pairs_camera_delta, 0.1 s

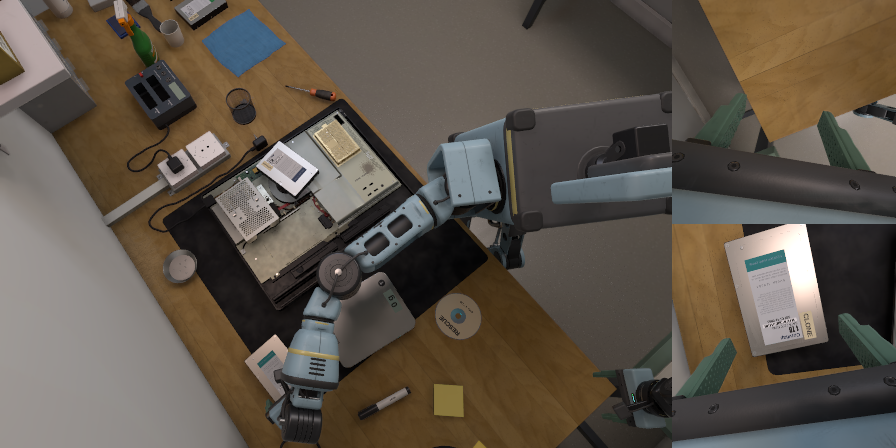R -116 407 1083, -23 2 97, 76 -62 19, 110. L 611 389 990, -18 32 93, -4 -95 32, 77. Base. Camera 1237, -3 -32 -95

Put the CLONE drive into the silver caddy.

R: position x=-1 y=+1 z=+11 rotation rx=-0.8 ry=-1.1 rz=-0.7 | L: position x=+0 y=+0 z=+0 rotation rx=+0.1 ry=+0.1 rz=+0.1 | base forward=+0 left=+0 turn_left=+0.0
